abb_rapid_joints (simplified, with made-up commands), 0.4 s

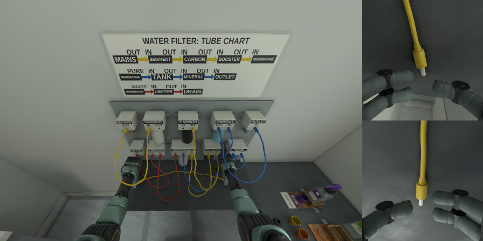R joints 17 1 63 -13 -80 15, 495 -299 27, -1 -23 -97, 98 -22 4, 22, tips 0 -20 129, 12 19 131, -12 19 131. L joints 12 2 71 -8 -81 7, 481 298 30, 2 18 -98, -99 -10 -4, 22, tips 0 20 129, 12 -19 130, -12 -19 130. Torso joints 891. Base. Head 0 41. Camera 138 0 861, 75 0 -66, 0 -100 0
T_ROB_R: MoveAbsJ [16.9,0.8,62.7,-12.9,-80.5,14.9], v10, fine, tool0;
T_ROB_R: g_MoveTo 21.5;
T_ROB_R: Set_thumb [0.0,-20.0,129.4];
T_ROB_R: Set_index [11.5,18.6,130.9];
T_ROB_R: Set_middle [-11.5,18.6,130.8];
T_ROB_L: MoveAbsJ [11.8,2.2,70.6,-8.3,-80.9,6.6], v10, fine, tool0;
T_ROB_L: g_MoveTo 21.7;
T_ROB_L: Set_thumb [0.0,20.2,129.1];
T_ROB_L: Set_index [11.5,-18.7,130.5];
T_ROB_L: Set_middle [-11.5,-18.5,130.4];
Set_torso [891.2];
Set_base [0.0,0.0,0.0];
Set_head [0.0,40.9];

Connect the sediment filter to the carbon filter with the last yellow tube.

T_ROB_R: MoveAbsJ [17.0,0.8,62.5,-12.9,-80.5,14.8], v10, fine, tool0;
T_ROB_R: g_MoveTo 21.1;
T_ROB_R: Set_thumb [0.0,-20.1,129.4];
T_ROB_R: Set_index [11.5,18.5,131.0];
T_ROB_R: Set_middle [-11.5,18.5,130.9];
T_ROB_L: MoveAbsJ [14.1,1.5,66.8,-10.7,-80.7,10.3], v40, fine, tool0;
T_ROB_L: g_MoveTo 21.9;
T_ROB_L: Set_thumb [0.0,20.4,129.2];
T_ROB_L: Set_index [11.5,-19.0,130.6];
T_ROB_L: Set_middle [-11.5,-18.9,130.5];
Set_base [0.0,0.2,0.0];
Set_head [0.1,41.0];
